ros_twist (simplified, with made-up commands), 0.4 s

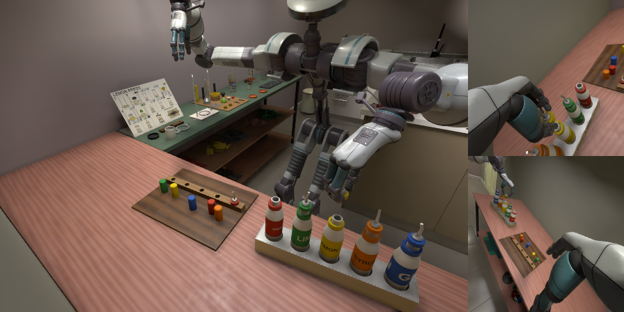R 539 -363 516, 0 0 -100, 74 68 0, 119, tips 21 -14 152, 30 130 154, 6 130 155. L 639 479 292, -1 -1 -100, -99 15 1, 26, tips 22 -35 153, 33 -82 155, 8 -81 155. Base. Camera 1130 661 677, -55 -66 -52, -75 66 -4

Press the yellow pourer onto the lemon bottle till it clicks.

right_twist: {linear: {x: 0.000, y: 0.000, z: 0.000}, angular: {x: 0.00, y: 0.00, z: 0.00}}
right_gripper: {position: 0.119}
right_thumb: {thumb_x: 0.000, thumb_y: 0.000, thumb_z: 0.000}
right_index: {index_x: 0.000, index_y: 0.000, index_z: 0.000}
right_middle: {middle_x: 0.000, middle_y: 0.000, middle_z: 0.000}
left_twist: {linear: {x: 0.012, y: 0.019, z: -0.080}, angular: {x: 0.00, y: -0.02, z: 0.01}}
left_gripper: {position: 0.011}
left_thumb: {thumb_x: 0.000, thumb_y: 0.000, thumb_z: 0.000}
left_index: {index_x: 0.000, index_y: 0.000, index_z: 0.000}
left_middle: {middle_x: 0.000, middle_y: 0.000, middle_z: 0.000}
cmd_vel: {linear: {x: 0.000, y: 0.000}, angular: {z: 0.000}}
